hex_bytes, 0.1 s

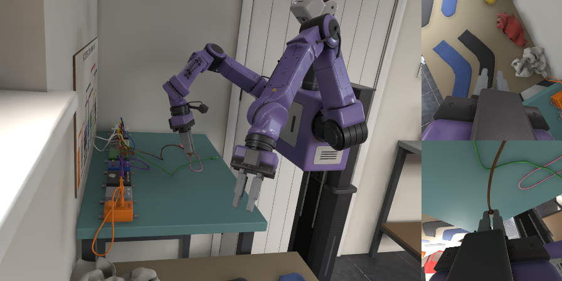R -33 406 1143, 29 95 -9, 27 1 96, 10. L 109 356 678, -20 84 -51, -93 1 38, 20. Base. Camera 1349, 3 31 95, 99 -11 0

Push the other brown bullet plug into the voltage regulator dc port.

89B87E7C57E38B677BFFF800800800800800800C89800800800
